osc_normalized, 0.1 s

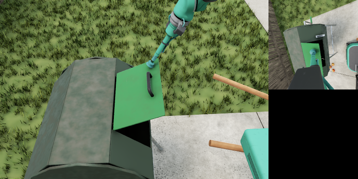R 458 499 558, 0 47 -88, 0 -88 -47, 40. Camera -301 527 1193, 70 4 -71, -1 -100 -6

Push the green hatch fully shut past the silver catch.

[-0.001, -0.030, -0.128, 0.053, 0.001, 0.000, -1.00]
